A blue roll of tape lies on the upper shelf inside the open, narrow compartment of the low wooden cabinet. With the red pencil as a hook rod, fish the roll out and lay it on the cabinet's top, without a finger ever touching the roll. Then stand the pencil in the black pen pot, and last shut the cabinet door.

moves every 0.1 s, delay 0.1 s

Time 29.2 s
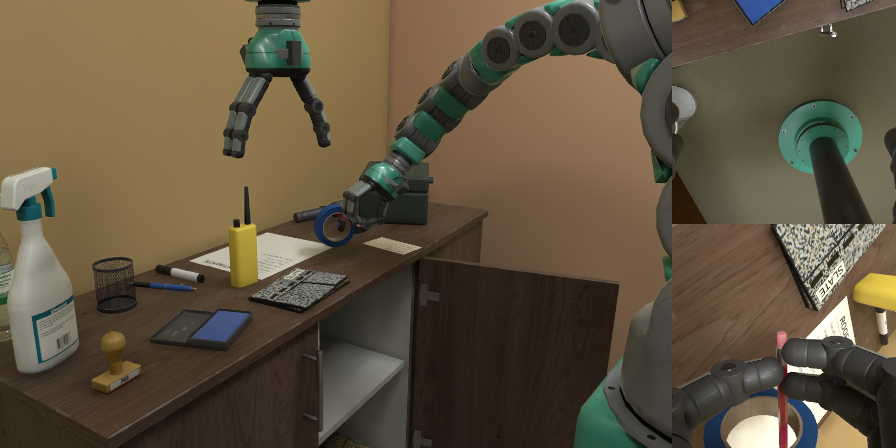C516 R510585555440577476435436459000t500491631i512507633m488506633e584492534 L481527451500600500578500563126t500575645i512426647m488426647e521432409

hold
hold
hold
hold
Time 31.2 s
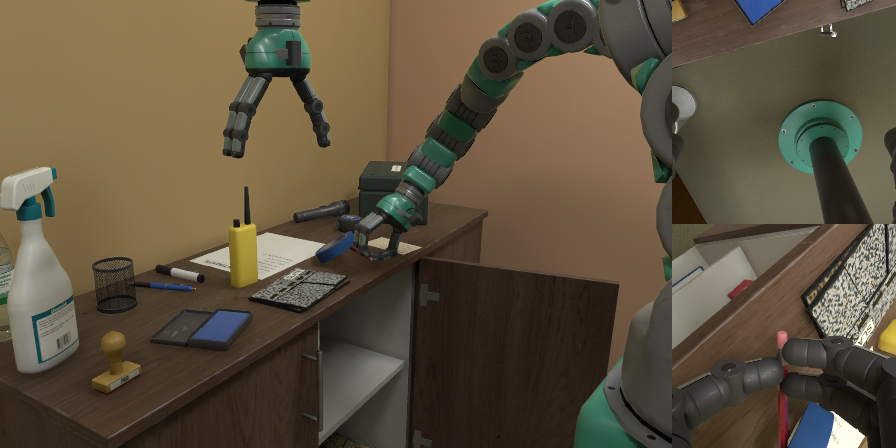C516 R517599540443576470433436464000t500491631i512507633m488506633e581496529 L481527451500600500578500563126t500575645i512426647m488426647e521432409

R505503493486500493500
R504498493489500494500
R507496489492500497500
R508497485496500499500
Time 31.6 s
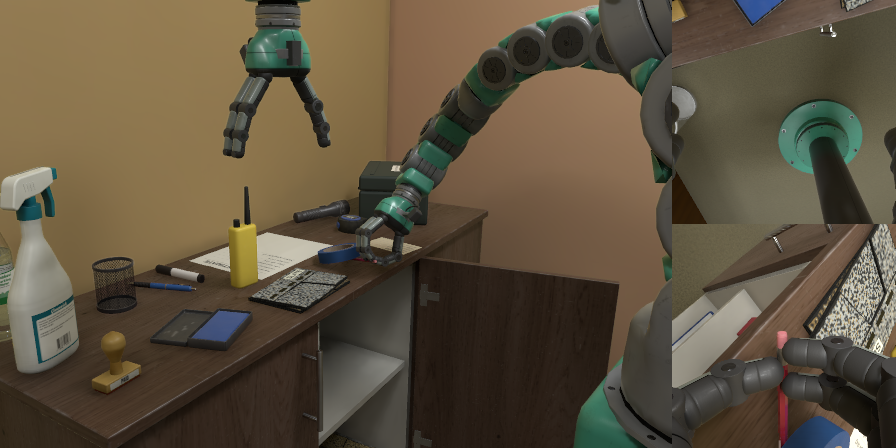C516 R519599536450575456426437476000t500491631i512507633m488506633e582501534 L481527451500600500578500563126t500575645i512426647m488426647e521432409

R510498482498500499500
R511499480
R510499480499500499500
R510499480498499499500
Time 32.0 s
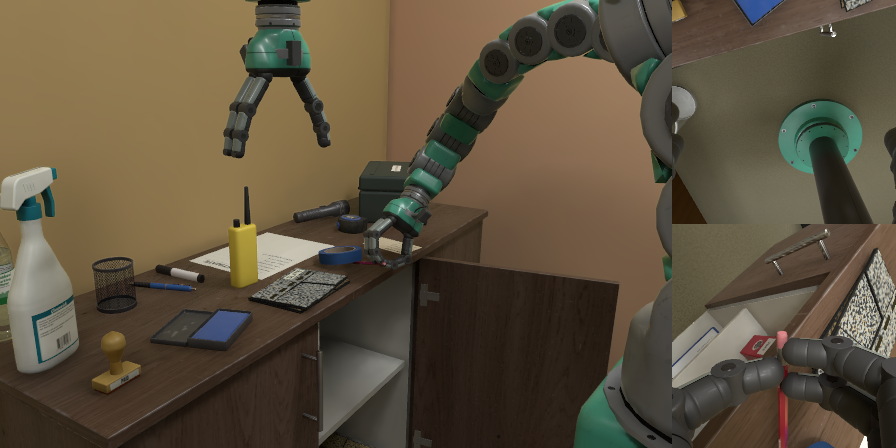C516 R523599528450574454426437478000t500491631i512507633m488506633e582497530 L481527451500600500578500563126t500575645i512426647m488426647e521432409

R510498482
R509497483
R508493485498500499500
R506487488497500498500
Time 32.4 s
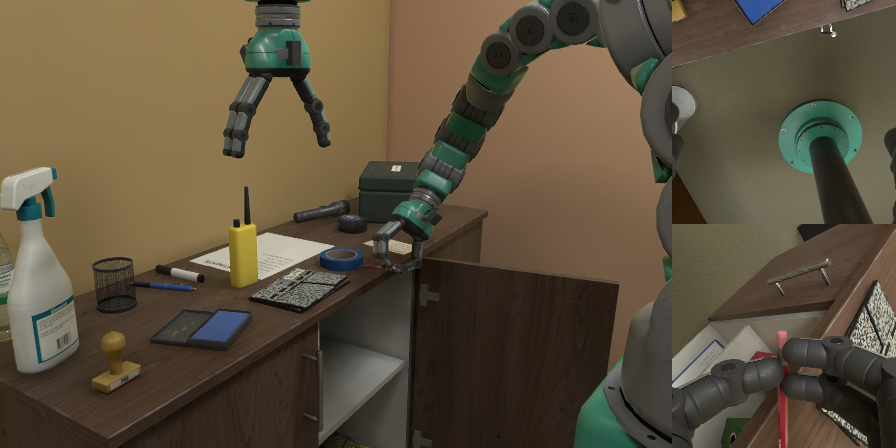C516 R527598519451573453426437479000t500491631i512507633m488506633e581494525 L481527451500600500578500563126t500575645i512426647m488426647e521432409

R504478492495500497500
R503473494494499497500
R502478497495499497500
R501487499497500498500
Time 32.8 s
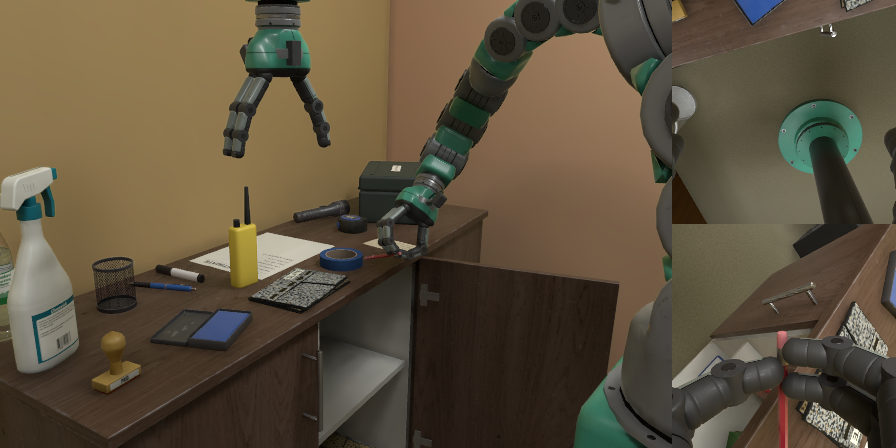C516 R529588516454572448423438483000t500491631i512507633m488506633e581487522 L481527451500600500578500563126t500575645i512426647m488426647e521432409

R500494498
hold
R500500499499499500500
hold
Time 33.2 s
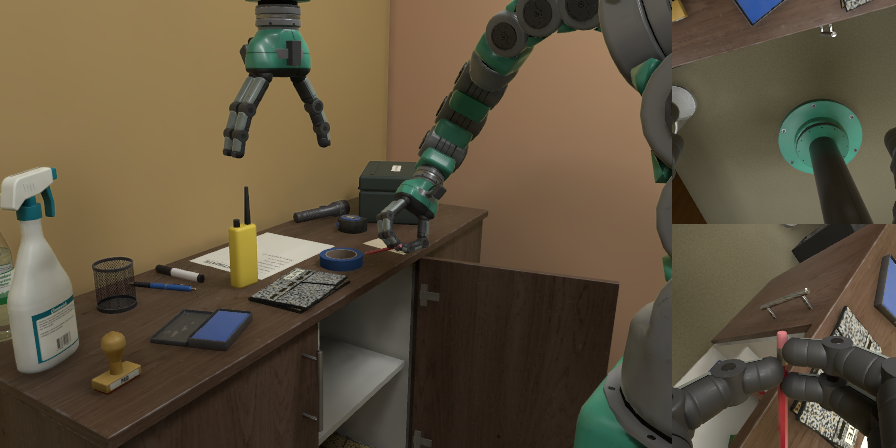C516 R529586516455571447422439484000t500491631i512507633m488506633e582485522 L481527451500600500578500563126t500575645i512426647m488426647e521432409

R500500500499500500500
hold
hold
R495498499498502500500
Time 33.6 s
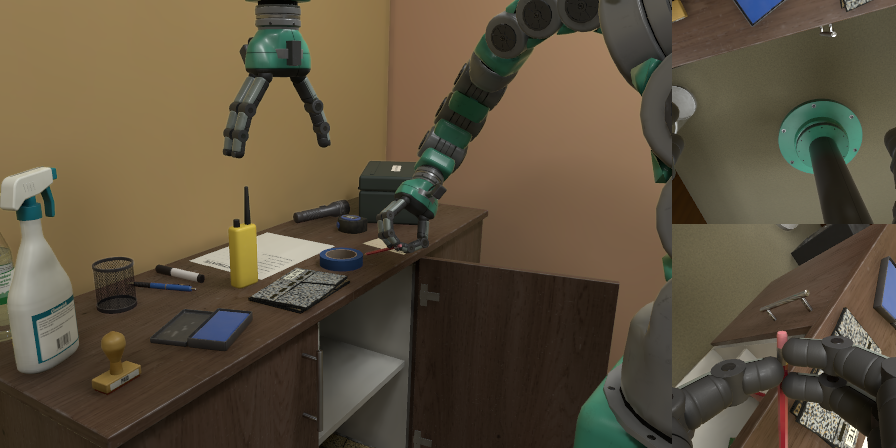C516 R529586516455571446423439485000t500491631i512507633m488506633e582486522 L481527451500600500578500563126t500575645i512426647m488426647e521432409

R487496496495504501500
R475492492491507501500
R464487488487510501500
R453484485485513501500
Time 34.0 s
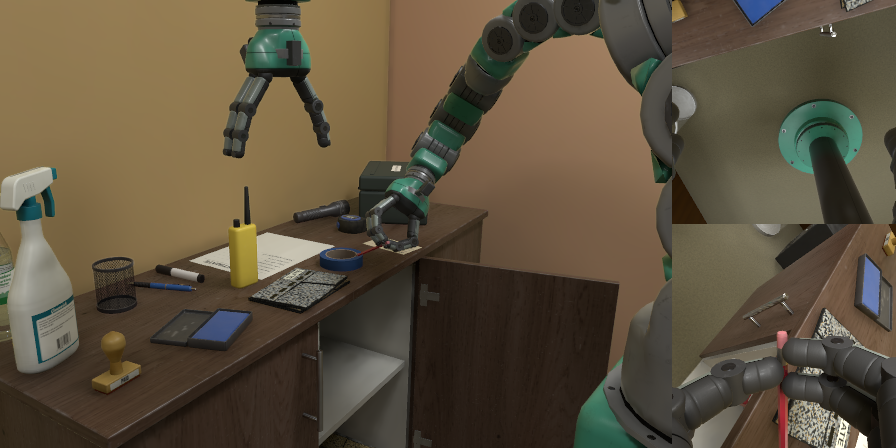C516 R521583513450565443422437497000t500491631i512507633m488506633e581487523 L481527451500600500578500563126t500575645i512426647m488426647e521432409

R447483483484515501500
R445483481484515501500
R444483482484516501500
R443484482485516501500
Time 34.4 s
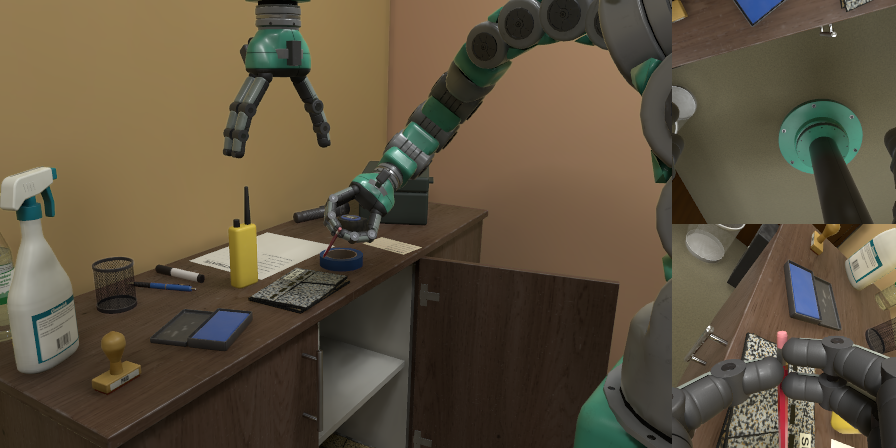C516 R501576507439552441425438523000t500491631i512507633m488506633e573491522 L481527451500600500578500563126t500575645i512426647m488426647e521432409

R443483482486516501500
R443483482487516502500
R443483483487516502500
R442484485487516503500
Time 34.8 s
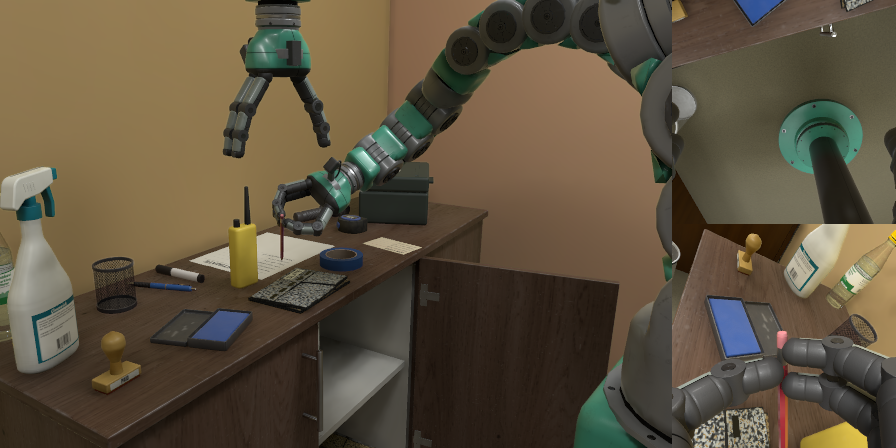C516 R473568499424537447436447555000t500491631i512507633m488506633e563494515 L481527451500600500578500563126t500575645i512426647m488426647e521432409

R442483486487516504500
R442483487487516506500
R441484489488516507500
R441484491488515509500
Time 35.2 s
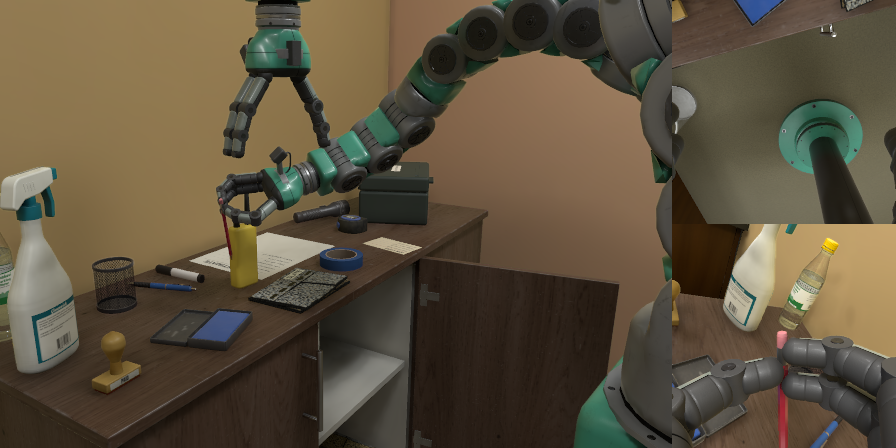C516 R448561494411523460454456577000t500491631i512507633m488506633e551498505 L481527451500600500578500563126t500575645i512426647m488426647e521432409

R442483495488515510500
R447486497489514511500
R455488499491513511500
R468490500494510508500
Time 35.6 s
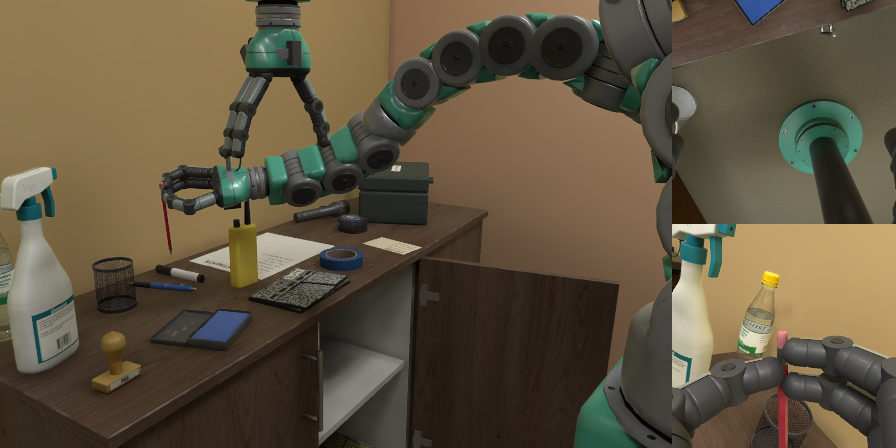C516 R424554493403504475475465590000t500491631i512507633m488506633e538508495 L481527451500600500578500563126t500575645i512426647m488426647e521432409

R480494500496506506500
R491497500
R497499500500502501500
hold
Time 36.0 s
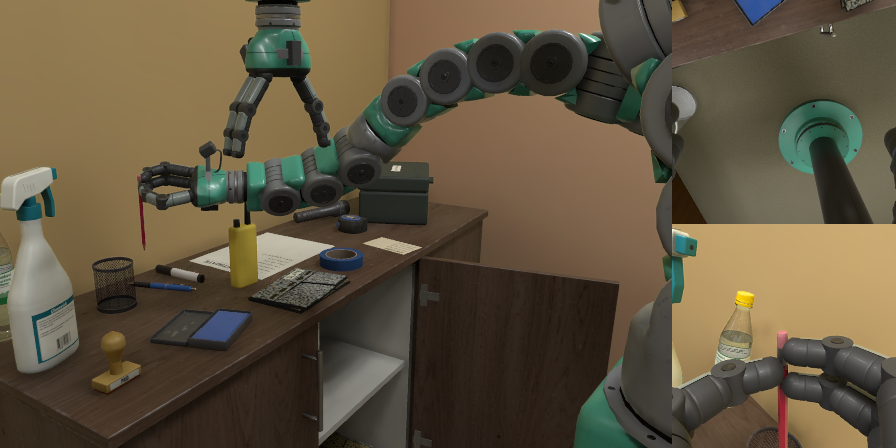C516 R416551494402496482484468593000t500491631i512507633m488506633e532515490 L481527451500600500578500563126t500575645i512426647m488426647e521432409

hold
hold
hold
R496501499499501501500
R491502497499502502500
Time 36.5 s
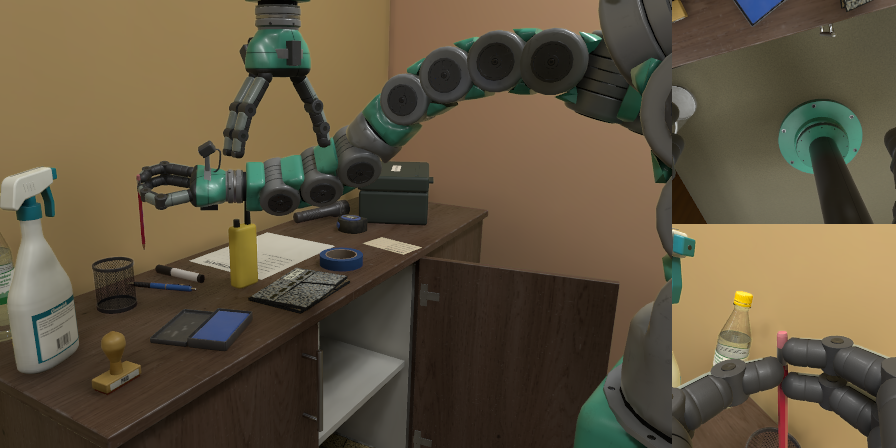C516 R416551493402496482485468594000t500491631i512507633m488506633e532514489 L481527451500600500578500563126t500575645i512426647m488426647e521432409

R484504493498503503500
R478508491497504504500
R478515492497503504500
R483522497498503503500e487538486
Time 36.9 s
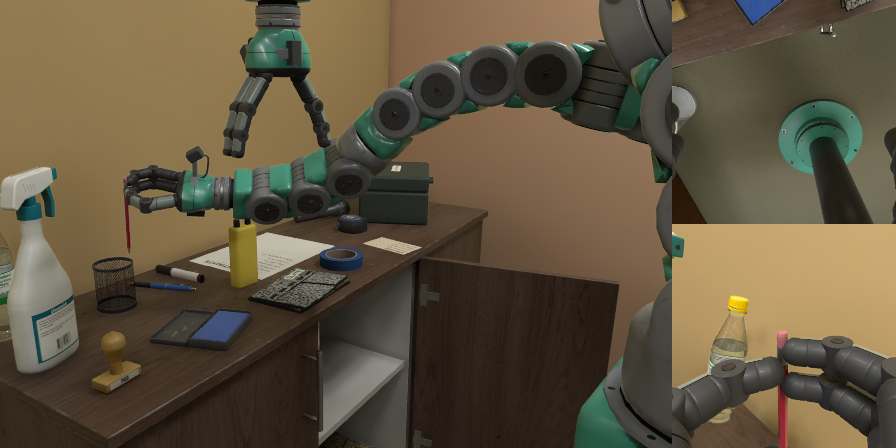C516 R410553491401492486489470595000t500491631i512507633m488506633e527521485 L481527451500600500578500563126t500575645i512426647m488426647e521432409

R489528502499502502500
R493533504
R496533505 L500500500
R497530504
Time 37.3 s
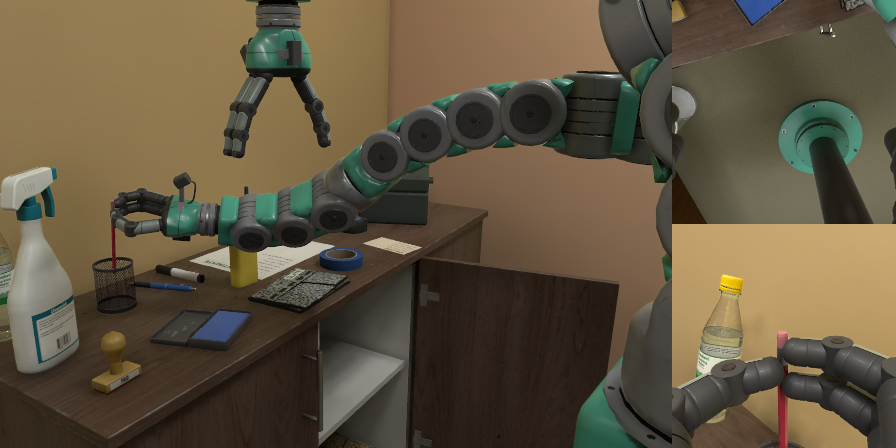C516 R404564492401488489492472596000t500491631i512507633m488506633e523537482 L481527451500600500578500563126t500575645i512426647m488426647e521432409

R498524504
R498518503
R499511502
R500506501
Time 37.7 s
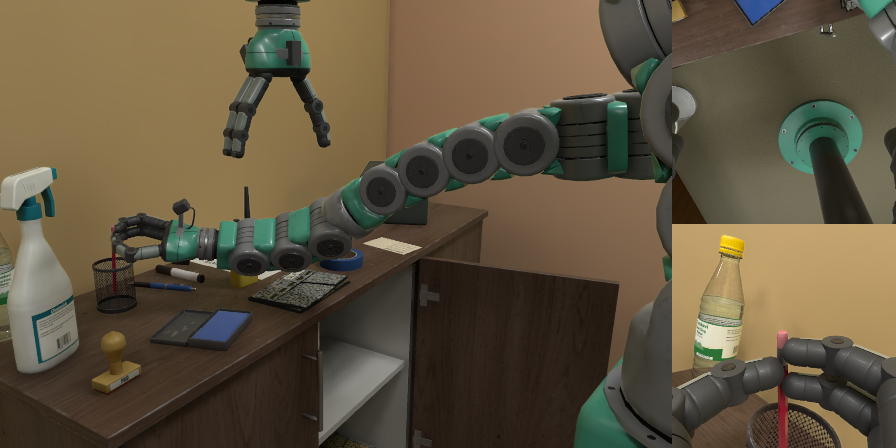C516 R403574493401488489492472596000t500491631i512507633m488506633e523550483 L481527451500600500578500563126t500575645i512426647m488426647e521432409

hold
hold
hold
Rt500510492i500495499m500495498
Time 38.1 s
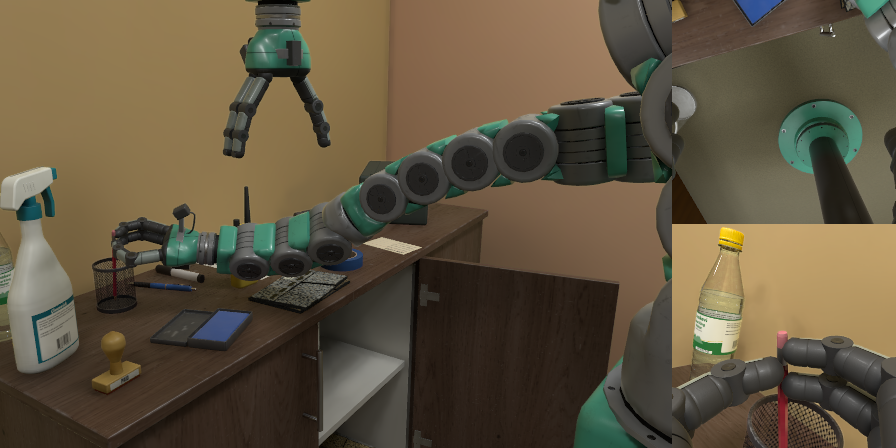C516 R403576493401488489493472596000t500491631i512507633m488506633e523552483 L481527451500600500578500563126t500575645i512426647m488426647e521432409

Rt500499500i500499500m500499500
Ri500501500m500501500
Rt500498500i500502500m500502500
Rt500498499i500503499m500503499
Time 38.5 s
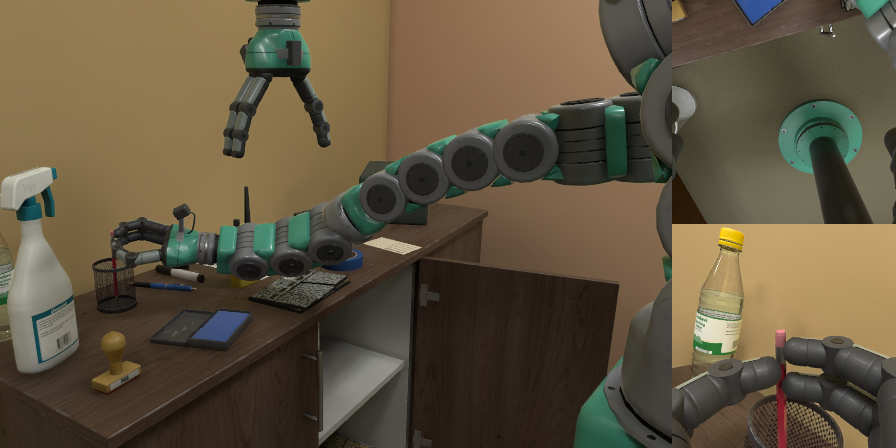C516 R403576493401488489493472596000t500490631i512508634m488506633e523552483 L481527451500600500578500563126t500575645i512426647m488426647e521432409

Rt500497500i500503500m500503500
Rt500494499i500507498m500508499
Rt500490499i500511498m500512498
Rt500491500i500510498m500512498
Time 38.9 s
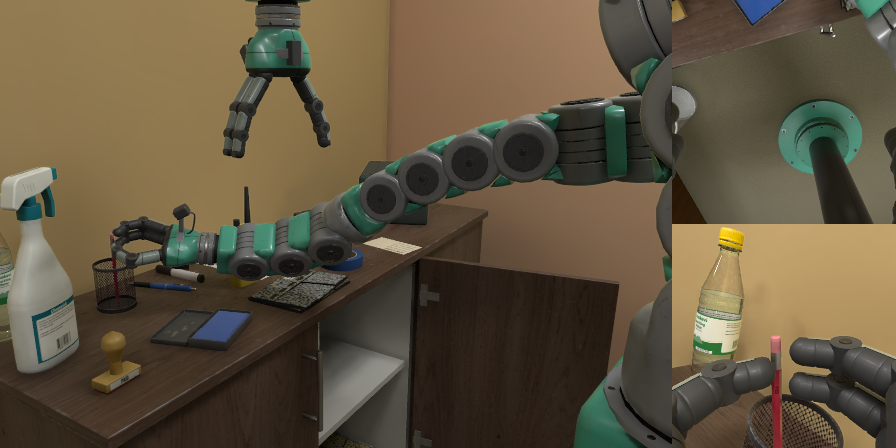C516 R403576493401488489493472596011t500485631i512513633m488512633e523552483 L481527451500600500578500563126t500575645i512426647m488426647e521432409

Rt500494500m500508499
Rt500498499i500503499
hold
hold
